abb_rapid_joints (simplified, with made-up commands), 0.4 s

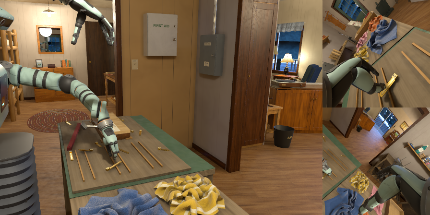R joints 28 133 3 93 154 -91 39, 379 -413 520, 0 0 -100, 100 0 0, 81, tips 13 -10 103, 18 89 104, 3 90 105. L joints 88 6 -87 64 90 -44 15, 472 -197 71, 10 4 -99, -26 97 1, 13, tips 12 -21 105, 12 -58 105, 6 -37 62. Torso joints 287. Base. Camera 258 -1178 506, 39 89 -23, 92 -40 1
T_ROB_R: MoveAbsJ [27.7,132.6,3.1,92.6,154.5,-90.8,39.3], v10, fine, tool0;
T_ROB_R: g_MoveTo 80.6;
T_ROB_R: Set_thumb [12.6,-10.3,103.3];
T_ROB_R: Set_index [17.8,89.0,104.3];
T_ROB_R: Set_middle [3.4,89.6,105.3];
T_ROB_L: MoveAbsJ [88.4,6.3,-86.8,64.2,89.6,-44.4,15.5], v10, fine, tool0;
T_ROB_L: g_MoveTo 13.5;
T_ROB_L: Set_thumb [12.3,-21.3,104.6];
T_ROB_L: Set_index [12.4,-58.1,105.4];
T_ROB_L: Set_middle [5.7,-36.7,61.8];
Set_torso [287.5];
Set_base [0.0,0.0,0.0];

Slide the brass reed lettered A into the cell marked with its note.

T_ROB_R: MoveAbsJ [27.4,132.8,3.4,92.5,154.7,-90.7,39.3], v10, fine, tool0;
T_ROB_L: MoveAbsJ [89.5,-1.9,-90.1,53.9,90.9,-40.8,14.2], v150, fine, tool0;
T_ROB_L: g_MoveTo 14.0;
T_ROB_L: Set_thumb [12.4,-21.2,105.0];
T_ROB_L: Set_index [12.3,-57.8,105.4];
T_ROB_L: Set_middle [5.6,-36.8,61.9];
Set_base [0.0,0.2,0.0];
